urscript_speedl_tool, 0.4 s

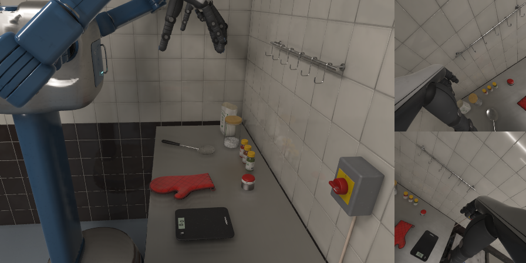R -16 118 864, 0 100 0, 100 0 9, 136, tips 21 -15 175, 30 148 177, 6 149 178, -18 150 173, -40 147 146. L 17 114 1438, 0 100 0, -100 0 -10, 99, tips 21 16 175, 22 -148 176, 8 -62 113, -14 -56 101, -31 -54 97. Camera 804, 1 42 91, 100 -2 0

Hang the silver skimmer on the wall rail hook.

speedl(in_tool([0.000, 0.000, 0.000, 0.00, 0.00, 0.00]), a=5) # right
rq_move(0) # right
set_thumb([0.000, 0.000, 0.000]) # right
set_index([0.000, 0.000, 0.000]) # right
set_middle([0.000, 0.000, 0.000]) # right
set_ring([0.000, 0.000, 0.000]) # right
set_little([0.000, 0.000, 0.000]) # right
speedl(in_tool([0.000, 0.000, 0.007, 0.00, -0.01, -0.01]), a=5) # left
rq_move(82) # left
set_thumb([0.000, -0.008, 0.002]) # left
set_index([-0.001, 0.027, 0.004]) # left
set_middle([0.002, 0.001, -0.013]) # left
set_ring([0.000, -0.003, -0.014]) # left
set_little([0.002, 0.002, -0.010]) # left
